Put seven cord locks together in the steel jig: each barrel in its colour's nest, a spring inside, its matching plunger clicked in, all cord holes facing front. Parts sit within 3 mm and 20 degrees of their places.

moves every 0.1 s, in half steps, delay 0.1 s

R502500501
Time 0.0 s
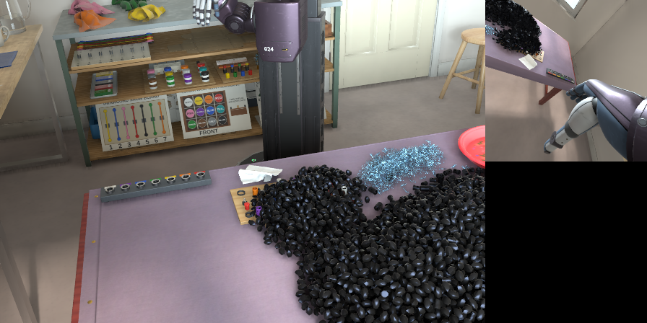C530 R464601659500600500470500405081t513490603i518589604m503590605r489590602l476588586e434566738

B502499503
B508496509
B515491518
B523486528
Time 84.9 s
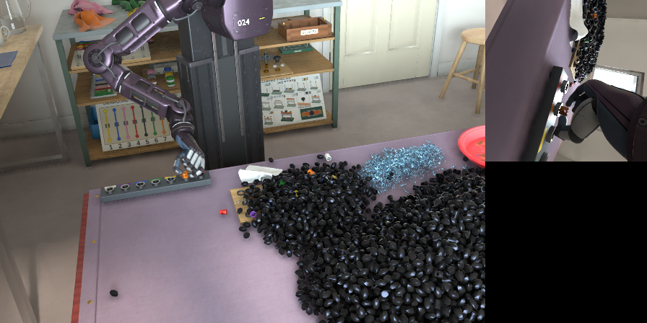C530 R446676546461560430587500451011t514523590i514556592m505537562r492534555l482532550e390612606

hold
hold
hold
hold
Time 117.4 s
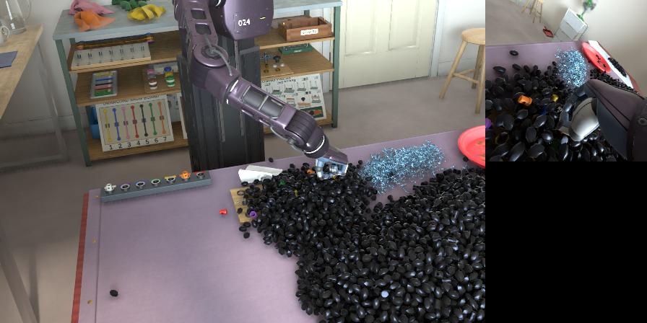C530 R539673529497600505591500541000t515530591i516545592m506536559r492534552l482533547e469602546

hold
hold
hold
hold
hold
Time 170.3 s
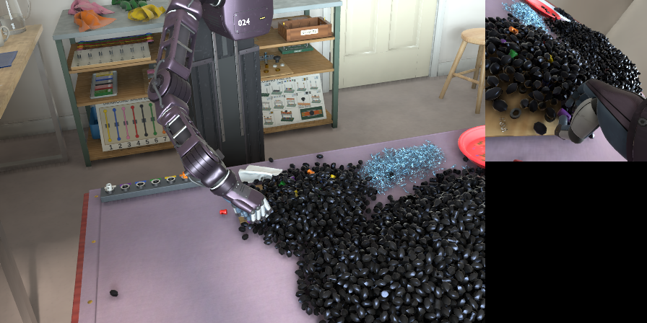C530 R491681501505598517596500472010t514524590i514555592m505537562r492534555l482533550e442620557

hold
hold
hold
hold
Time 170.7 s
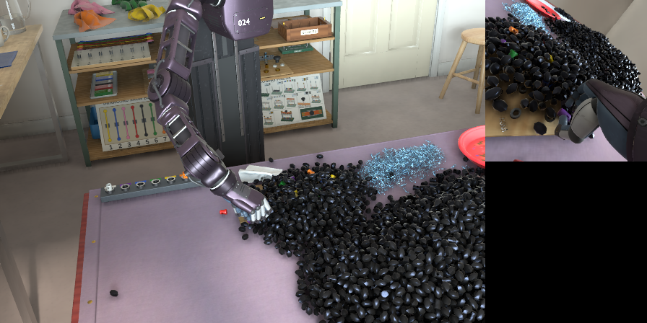C530 R491681501505598517596500472010t514524590i514555592m505537562r492534555l482533550e442620557

hold
hold
Ri500500499
hold
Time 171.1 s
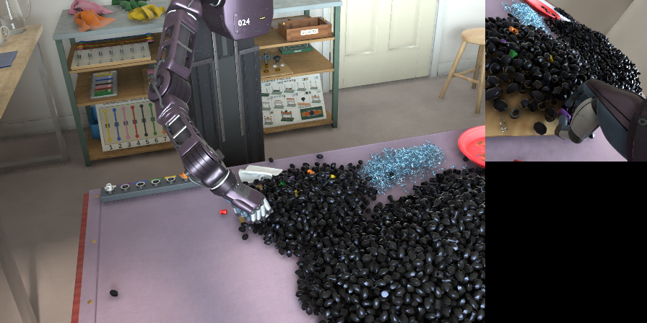C530 R491681501505598517596500472010t514524590i514555592m505537562r492534555l482533550e442620557

hold
hold
Ri499500501
hold
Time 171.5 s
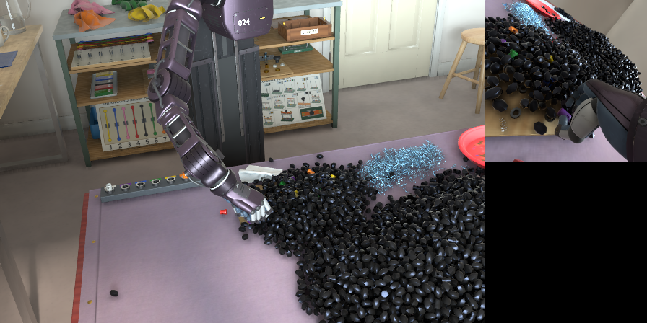C530 R491681501505598517596500472010t514524590i515555591m505537562r492534555l482533550e442620557

hold
hold
hold
hold
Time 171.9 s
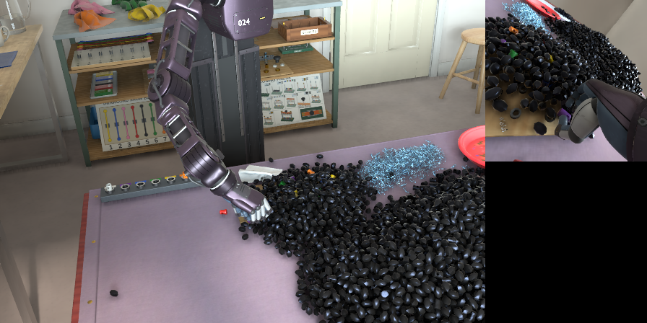C530 R491681501505598517596500472010t514524590i514555591m505537562r492534555l482533550e442620557

hold
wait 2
Ri499500501
hold
hold
